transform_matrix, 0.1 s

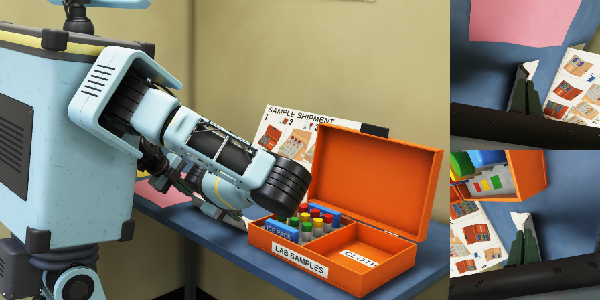R 364 -180 57, 69 14 -71, -72 -1 -69, 2. L 366 42 59, 70 -12 -71, 71 1 70, 2. Base. Camera -541 -1171 636, 63 73 -28, 76 -65 2
right matrix: 0.100 -0.719 0.688 0.364 -0.991 -0.008 0.136 -0.180 -0.092 -0.695 -0.713 0.057; gripper: 0.002
left matrix: 0.078 0.714 0.696 0.366 0.993 0.007 -0.119 0.042 -0.090 0.700 -0.708 0.059; gripper: 0.002
base: 0.000 0.000 0.000

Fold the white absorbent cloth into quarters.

right matrix: 0.106 -0.665 0.739 0.352 -0.991 -0.010 0.134 -0.180 -0.082 -0.747 -0.660 0.039; gripper: 0.001
left matrix: 0.085 0.659 0.747 0.354 0.993 0.009 -0.121 0.042 -0.086 0.752 -0.654 0.040; gripper: 0.000
